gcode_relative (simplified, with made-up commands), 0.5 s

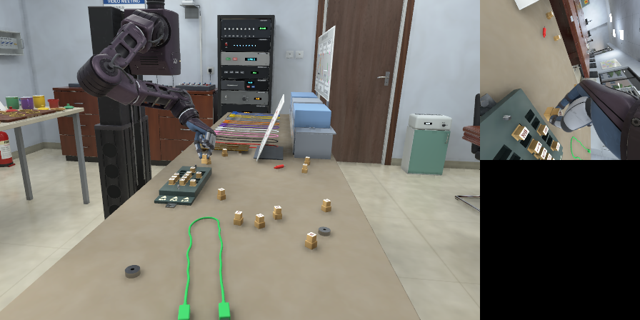R 289 -300 80, 3 -45 -89, 100 0 4, 1, tips 13 28 104, 13 48 106, 5 37 57, -8 35 50, -18 33 46. Base. Camera 508 -1284 359, -11 95 -28, 99 11 1

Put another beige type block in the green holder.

G91 G1 X-7.2 Y6.0 Z-23.6 A-0.1 B0.2 C-0.4 S0.0
